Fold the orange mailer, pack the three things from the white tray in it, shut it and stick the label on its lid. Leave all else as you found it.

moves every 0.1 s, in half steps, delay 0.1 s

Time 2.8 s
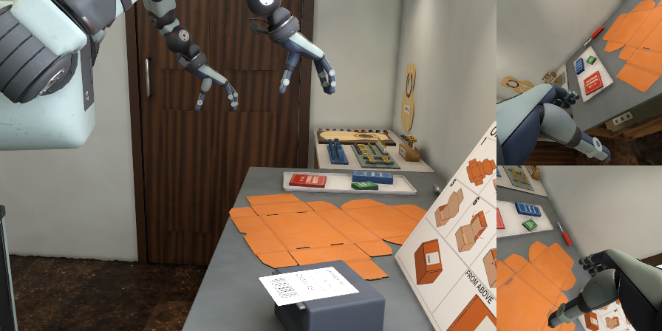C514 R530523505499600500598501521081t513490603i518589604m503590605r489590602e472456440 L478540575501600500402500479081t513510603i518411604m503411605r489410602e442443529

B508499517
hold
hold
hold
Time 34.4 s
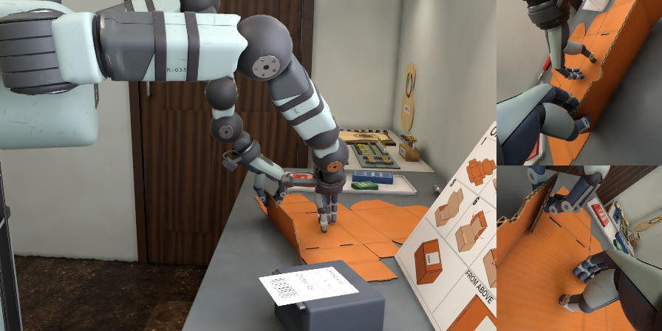C514 R540594494505600499515500599037t513514605i518562605m503564605r490565602e502501427 L512585506499599514400500492003t513465601i517448604m503451603r490449602e472477524

Li500516494r500503500
Ri502515500 Lt502483492m500504499
Rt500501499 L501502499t503482491i500517494m500505498r500503500
L501500501t502483492i499515495
Ri502515500 L501500504t501488495i499512496m500502499
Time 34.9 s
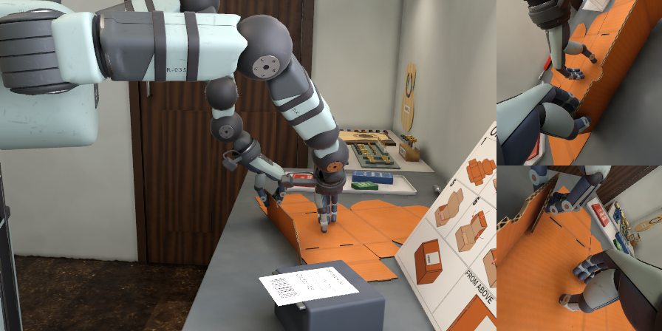C514 R540594494505600499515500599036t513514605i518563605m503564605r490565602e502501427 L513585506499599514400500492002t513465602i518448605m503452603r490452602e472477524

Rt500501500i502515501 L501500507499502501500t500492497i499509497m500501500
L503500509t500497499i501503499m501500500
L503500511t500499500i501500500m500501500r500499500
L501500513t500500499i501499500m500499500
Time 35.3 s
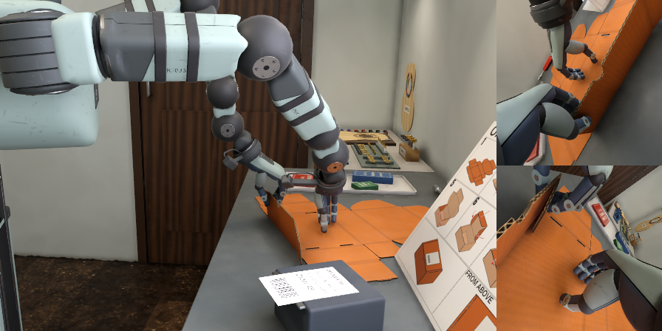C514 R540595493505600499515500599036t513515604i518564605m503564605r490565602e502501427 L513584506499599513400500493003t514466603i518448605m503452603r490454602e472477526

L503500514i500501500m499500500
L503500514i500500499m500499500r500499500
L501498513t499500500i500499500m500499500r500498500
L500498517t499503500i500495500m500495500r500495500
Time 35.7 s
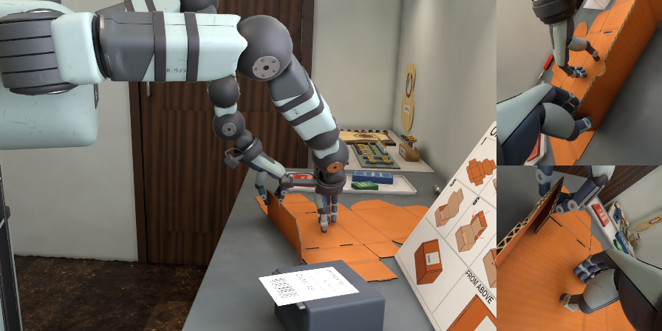C514 R540595493505600499515500599036t513515604i518564605m503564605r490565602e502501427 L513584508499599514400500493006t515468602i519447605m503452603r490453602e471476527

L500498523t498505501i500497500m500497501r500495500
Rt500500501 L500498525t498509501i499495500m500494501r500492500e494500525
L497498525t498508501m500497501r500495500
L491490537500504500500t498511501i499494500m500494501r500493500
